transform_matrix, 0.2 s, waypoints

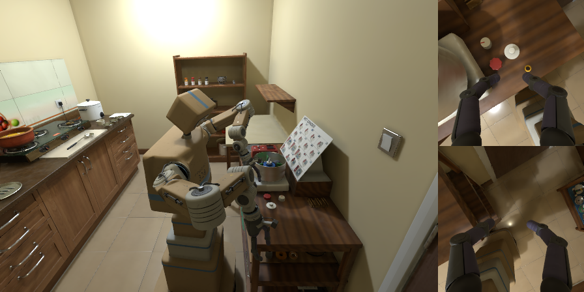R 397 -340 142, 31 -14 -94, -42 -91 0, 57, tips 0 -37 146, 0 37 146. L 377 89 138, 43 -18 -89, -38 -93 0, 40, tips 0 29 146, 0 -27 147. Base. Camera 337 -877 822, -16 89 -43, 99 16 -4
right matrix: 0.854 -0.418 0.311 0.397 -0.393 -0.909 -0.143 -0.340 0.342 0.000 -0.940 0.142; gripper: 0.057; thumb: 0.000 -0.037 0.146; index: 0.000 0.037 0.146
left matrix: 0.821 -0.380 0.427 0.377 -0.336 -0.925 -0.176 0.089 0.461 0.001 -0.887 0.138; gripper: 0.040; thumb: 0.000 0.029 0.146; index: 0.000 -0.027 0.147
base: 0.000 0.000 0.000

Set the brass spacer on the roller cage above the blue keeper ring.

right matrix: 0.854 -0.418 0.311 0.397 -0.392 -0.909 -0.143 -0.341 0.342 0.000 -0.940 0.142; thumb: 0.000 -0.038 0.146; index: 0.000 0.036 0.146
left matrix: 0.818 -0.381 0.430 0.378 -0.335 -0.925 -0.181 0.057 0.467 0.004 -0.884 0.099; index: 0.000 -0.028 0.147
